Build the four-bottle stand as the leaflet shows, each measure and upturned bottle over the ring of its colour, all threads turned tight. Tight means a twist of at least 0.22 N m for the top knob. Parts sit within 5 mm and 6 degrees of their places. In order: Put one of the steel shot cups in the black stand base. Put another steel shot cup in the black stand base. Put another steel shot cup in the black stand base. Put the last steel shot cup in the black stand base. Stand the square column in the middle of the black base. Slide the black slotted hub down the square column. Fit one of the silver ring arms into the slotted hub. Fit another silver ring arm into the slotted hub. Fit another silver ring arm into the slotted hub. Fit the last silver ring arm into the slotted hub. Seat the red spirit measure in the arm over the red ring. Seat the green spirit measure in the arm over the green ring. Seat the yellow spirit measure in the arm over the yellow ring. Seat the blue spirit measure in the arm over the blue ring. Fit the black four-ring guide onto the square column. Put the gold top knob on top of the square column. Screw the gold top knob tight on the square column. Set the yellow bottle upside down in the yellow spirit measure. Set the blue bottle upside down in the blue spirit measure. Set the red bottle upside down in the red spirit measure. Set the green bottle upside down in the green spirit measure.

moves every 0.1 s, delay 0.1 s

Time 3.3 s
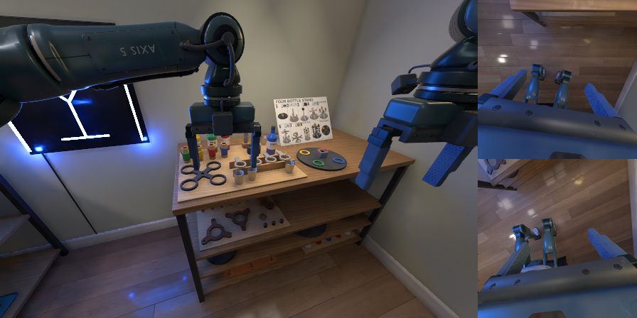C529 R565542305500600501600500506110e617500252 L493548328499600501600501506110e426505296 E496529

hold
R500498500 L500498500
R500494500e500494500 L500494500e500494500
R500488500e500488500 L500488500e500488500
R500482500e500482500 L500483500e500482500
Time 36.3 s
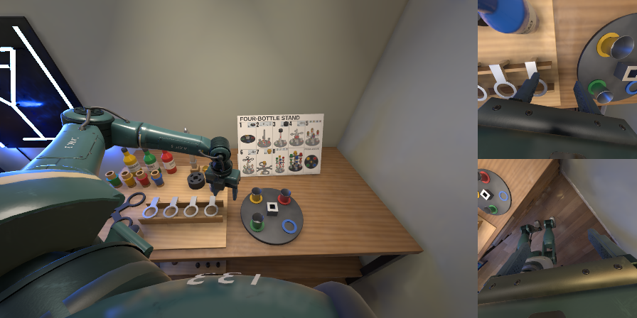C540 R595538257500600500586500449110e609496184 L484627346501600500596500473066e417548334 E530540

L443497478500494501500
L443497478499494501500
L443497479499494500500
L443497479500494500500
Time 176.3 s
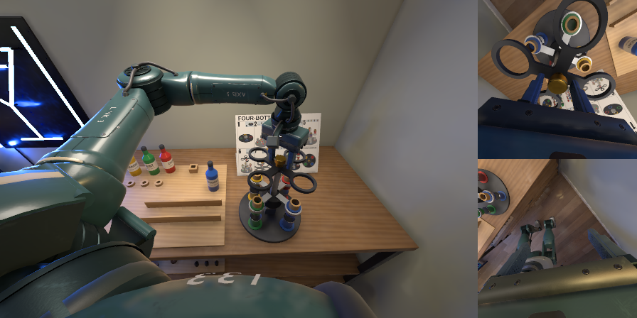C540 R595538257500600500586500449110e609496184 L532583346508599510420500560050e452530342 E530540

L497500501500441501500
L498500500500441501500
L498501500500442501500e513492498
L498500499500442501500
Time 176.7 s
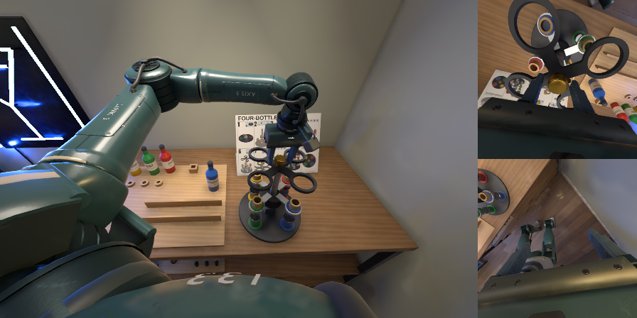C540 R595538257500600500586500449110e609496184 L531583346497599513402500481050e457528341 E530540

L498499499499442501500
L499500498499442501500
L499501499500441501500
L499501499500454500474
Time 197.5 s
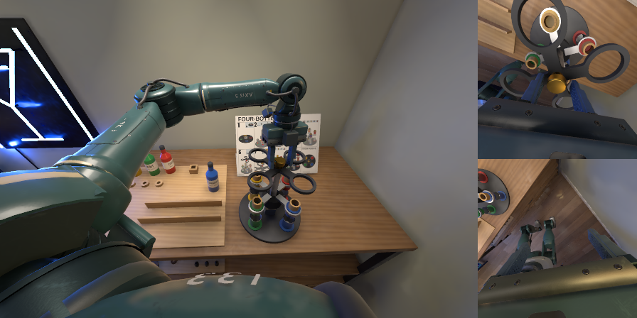C540 R595539257500600500586500449110e610497184 L532585344504599486595501531050e456538343 E530540

L501499501500442501500
L501499502500441500500
L501500502499441500500
L500500502499445501474
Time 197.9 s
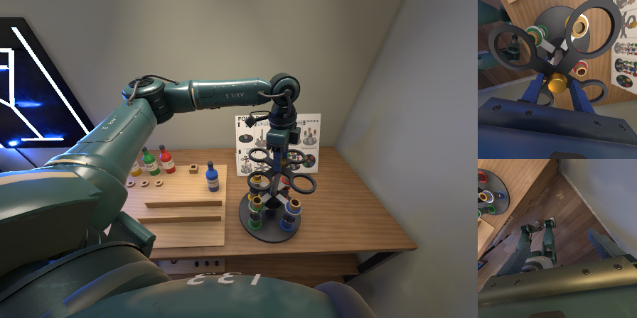C540 R595539257500600500586500449110e610496184 L533585345513599494540500592050e451536342 E530540

L500500501499465501500
L500500500500486500500
hold
hold
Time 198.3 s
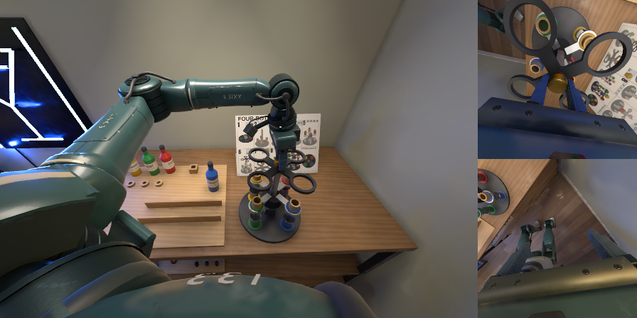C540 R595539257500600500586500449110e610496184 L533585345514599500499500600032e450535342 E530540

hold
L501500500500504500500
L501500499500522500500e502499500
L500500499501543500500
L499500499501553499500
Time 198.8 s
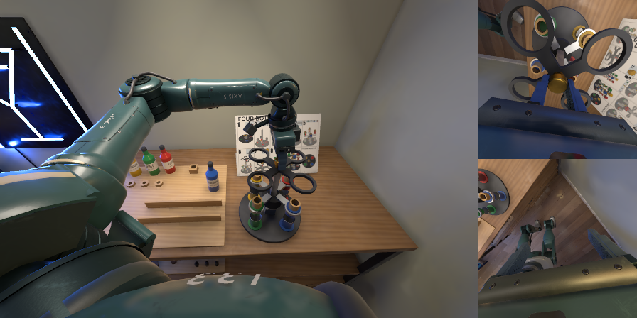C540 R595539257500600500586500449110e610496184 L533585345514599498511501599032e450534342 E530540

L499500499501555499500
L499500499501556498500
L499500499501556498500
L499500500501556498500e512500500
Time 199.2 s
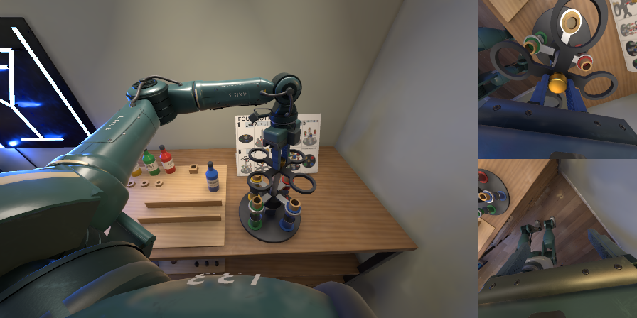C540 R595539257500600500586500449110e610496184 L532585344508599488578502563032e453537343 E530540

L500500500501556498500
L500500501501556497500
L499500501501557497500
L499500501500557497500
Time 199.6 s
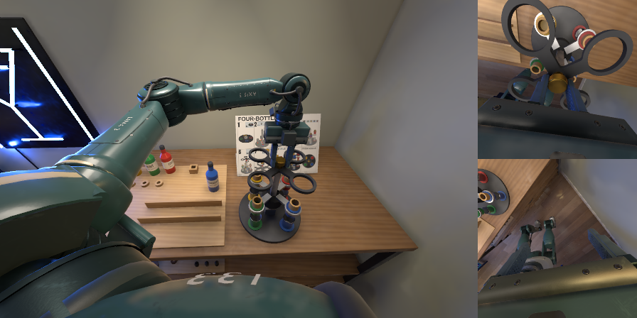C540 R595539257500600500586500449110e610497184 L531585344496599485599502488032e459537342 E530540

L500501501500557497500
L500501501500557498500e506497499
L499501501500555499500
L499500500500540500500
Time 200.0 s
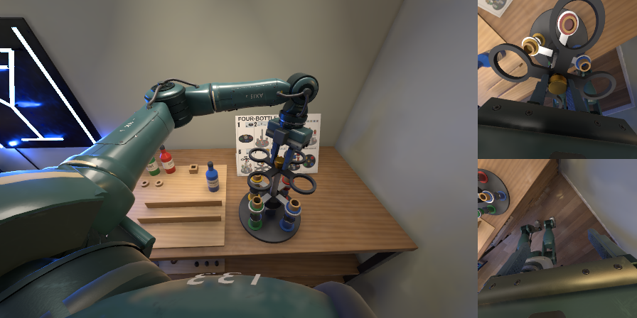C540 R595539257500600500586500449110e610496184 L531585344489599491561500421033e462537342 E530540

L499500501500523500500
L500500500500513500500
L500500500500511500500
hold
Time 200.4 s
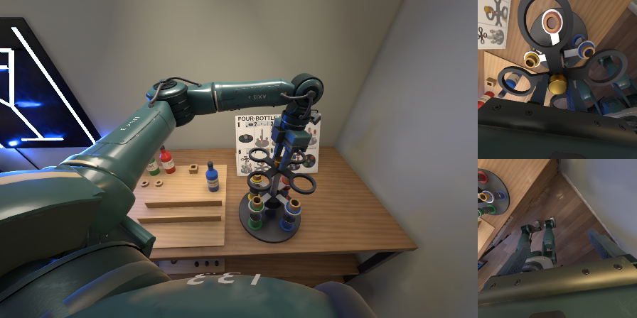C540 R595539257500600500586500449110e610496184 L531585345486599496526499403032e463537342 E530540

hold
hold
L500500500500500500500
L500500500500498500518
L500500500500497500500
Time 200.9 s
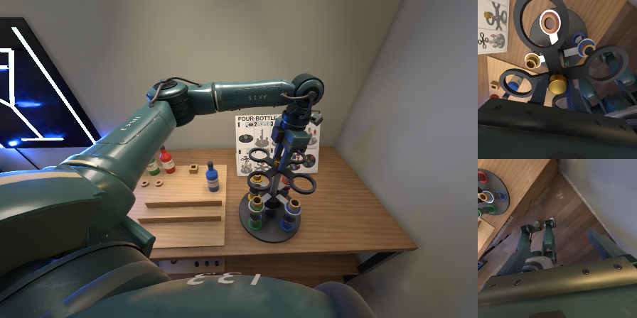C540 R595539257500600500586500449110e610496184 L531585345486599496521499402032e464537342 E530540

hold
hold
L500498500
L500488500
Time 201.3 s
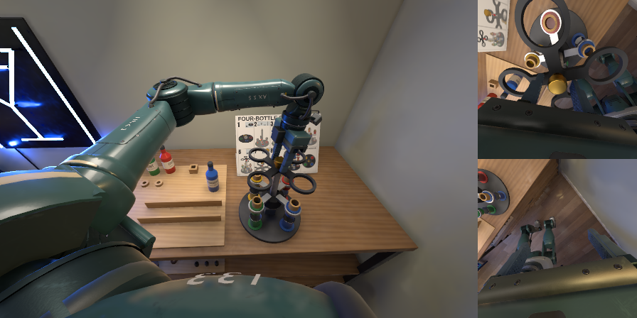C540 R595539257500600500586500449110e610496184 L531585345486599496524499403050e464537342 E530540

L500474501
L500459501e501473496
L500452500e503466494
L500463500501500500500e503476495
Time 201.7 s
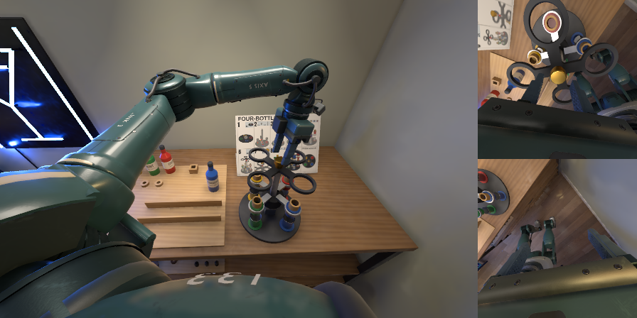C540 R595539257500600500586500449110e610496184 L531575345486599496524499403050e464531341 E530540

L500482500e501489497
hold
hold
hold
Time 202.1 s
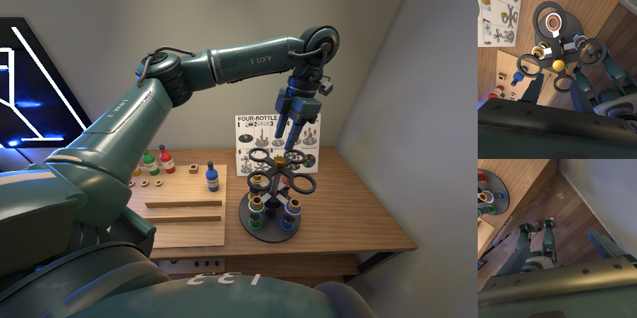C540 R595539257500600500586500449110e610496184 L531565345486599497524500403050e464524340 E530540

hold
hold
L500500500 B499502505
B495509518
B491517533
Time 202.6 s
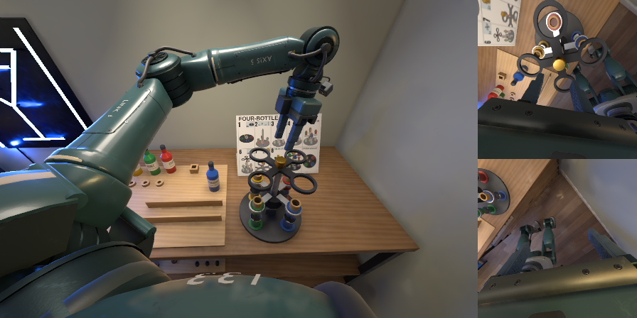C540 R595539257500600500586500449110e609496184 L530565345486599497524500403050e465524340 E530540

B488521542
B489519538
B493512524
hold
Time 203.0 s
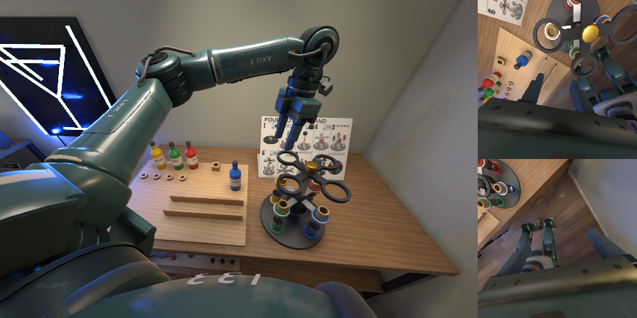C540 R595538257501600500586499449110e611496183 L531565345487599496524500403050e467524340 E530540

hold
hold
hold
L499500500
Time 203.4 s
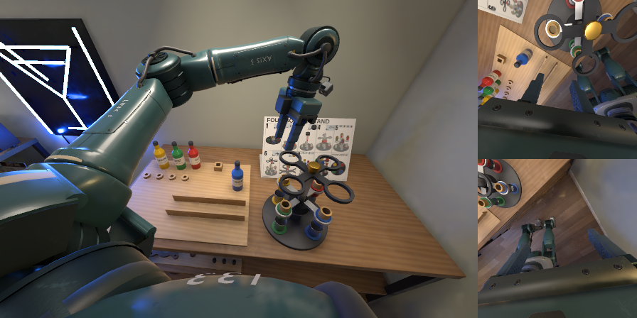C540 R595539257500600500586500449110e609496184 L531565345486599496524500403050e464524340 E530540

hold
hold
hold
L498499501
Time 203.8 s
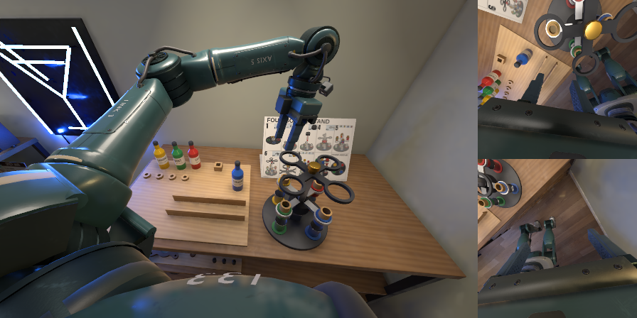C540 R595539257500600500586500449110e609496184 L531565345486599496524500403050e465524340 E530540

L492497503500497498500
L483495507501494496500
L468504513502490494500
L456516519503486492500
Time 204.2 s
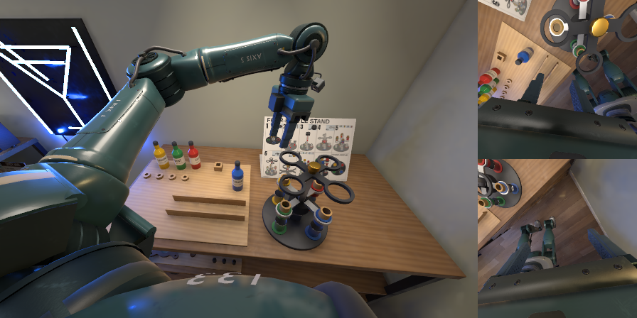C540 R595539257500600500586500449110e609496184 L526564347490599497529500404050e460524340 E530540

L450523522504483491500
L449523522504483490500
L449523522505483491500
L449523523505483491532
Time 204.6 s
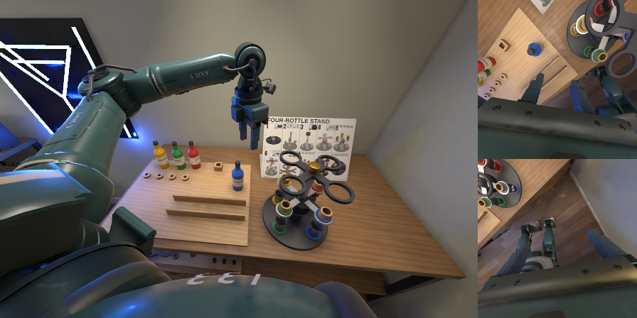C540 R595539257500600500586500449110e610496184 L505573356504600502551500414050e434532339 E530540

L448524523506483492500e443514474
L448524524507483492500e447513470
L447523524508483493500e450512466
L447523524508483493500
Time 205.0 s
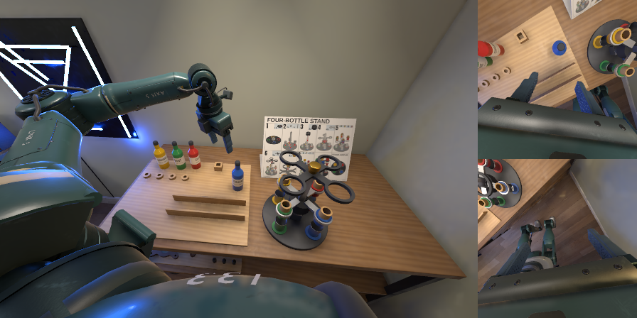C540 R595539257500600500586500449110e610496184 L483583366514598514571500429075e410538329 E530540

L447523525508483493500
L447523525508483494500
L446522525509482495500
L446522525509482495500
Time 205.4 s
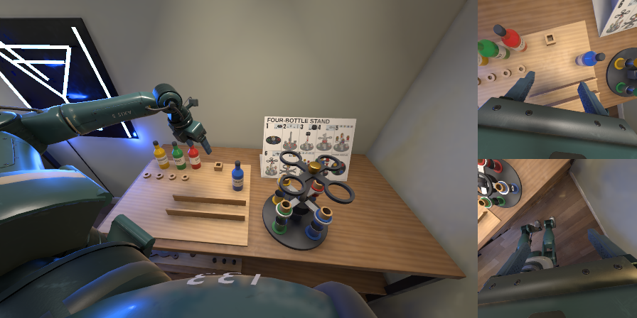C540 R595539257500600500586500449110e610496184 L460593376518594529586500449082e394543315 E530540

L446522524510483495500
L445523525510483496500
L444523525510483497500
L444523525510483498500
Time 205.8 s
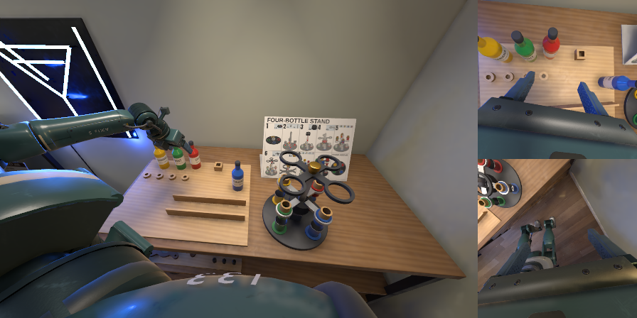C540 R595539257500600500586500449110e610496184 L437602387514587546596499472082e385543303 E530540

L444522524511483499500
Re500500499 L444522524511482499500e497503495
L445522523510483499500
L449521522510484500500
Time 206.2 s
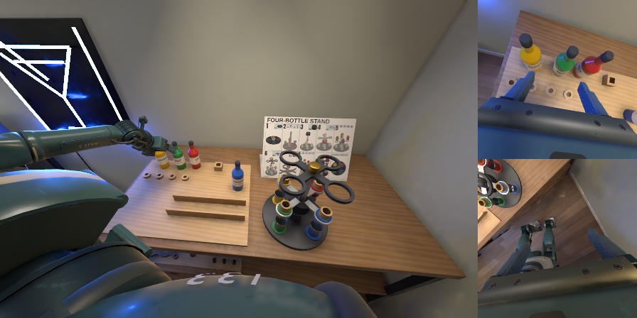C540 R595539257500600500586500449110e609496184 L413612397502579561600500496082e383543298 E530540

L464520520507489500500
L480516517504494500500
L493509511
hold
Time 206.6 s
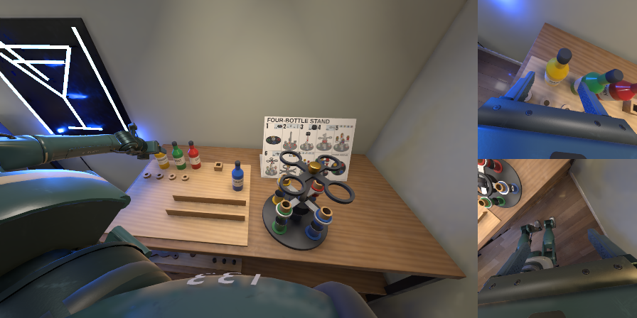C540 R595539257500600500586500449110e609496184 L400619404494573568600500509082e385544302 E530540

L500500500
hold
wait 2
R501500499500501500500
R503499497501502500500
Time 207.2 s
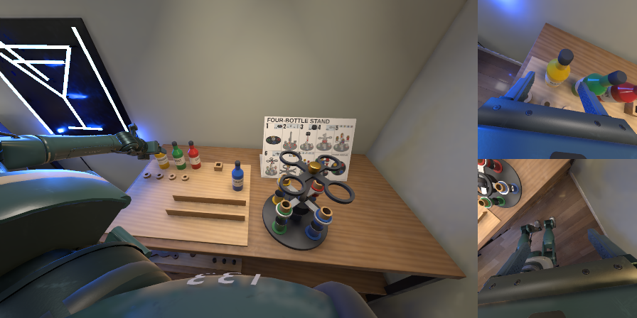C540 R595539257500600500586500449110e609496184 L400620405494573568600500510082e386545303 E530540

R505498495501503501500e499503492
R506498494502503501500e498503490
R507498493502504501500e499504489
R508499492502505501500e499506488
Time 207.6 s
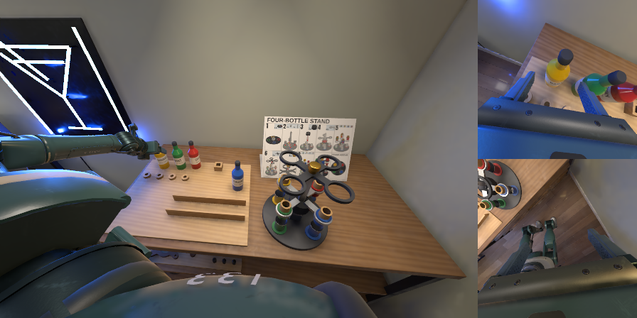C540 R597538256500600502584502446110e609497181 L400619405494573568600500510082e386545303 E530540

R509499491502505502500e499508486
R510499490503506502500e499510484
R510499488504506502500e499511483
R510500487504506503500e499513482
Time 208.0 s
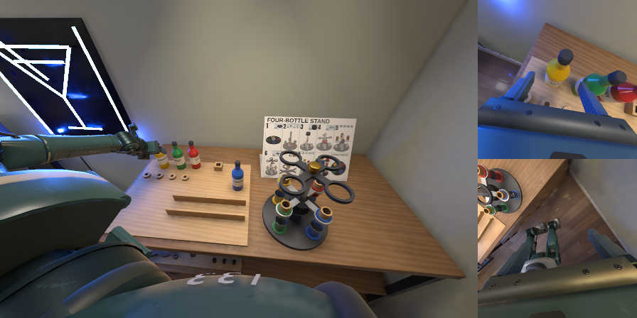C540 R600537252497600506580506440110e609501175 L400619405494573568600500510082e386545303 E530540

R510500488504506504500e500515483
R510501488504507504500e500517484
R509503488504506505500e501519484
R508505489504505506500e502521485
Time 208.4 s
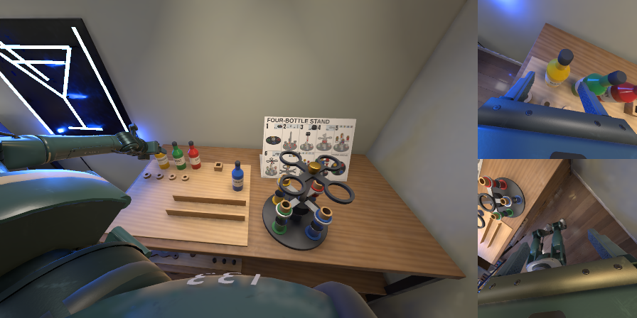C540 R605538246493599513573514433110e609507168 L400620405494573568600500510082e386545303 E530540

R507506490505505506500e502523487
R506506492505504506500e503524489
R504507494504503507500e505525492
R502508496504502507500
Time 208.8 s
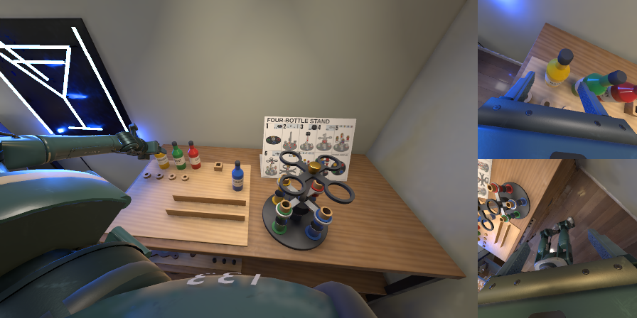C540 R608540242485597521567525430110e610517162 L400620405494573568600500510082e386545303 E530540

R501509498504501507500e506525497
R499509501504499507500e508525502
R498508503503498506500e509524504
R496508506503497506500e511524509
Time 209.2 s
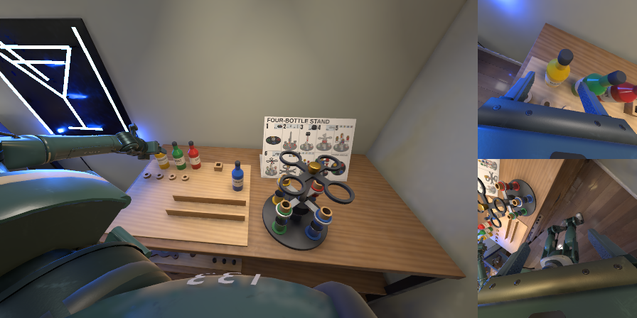C540 R608543241476593527562537431110e612528161 L400620405494573568600500510082e386545303 E530540

R494507508502496505500e511521510
R492506510502495504500e513519514
R492505511501494503500e512515517
R491503513501493502500
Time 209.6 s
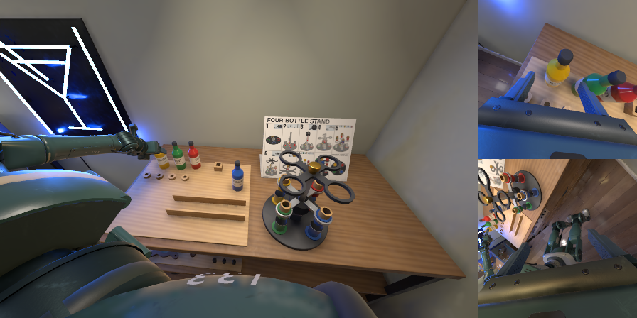C540 R606546244467590529563544436110e617537165 L400620405494573568600500510082e386545303 E530540

R490502513500493501500
R489500513499493500500e511506523
R489499513498493499500
R489499512498493497500
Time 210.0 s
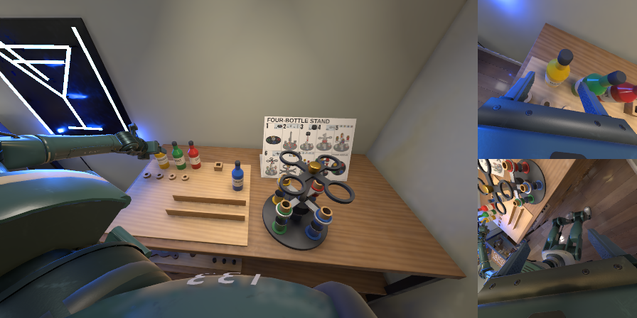C540 R602547249463589526568545442110e622541174 L400620405494573568600500510082e386545303 E530540

R490498511498493496500
R490496510497493495500
R491496509497494494500
R492496508497495493500
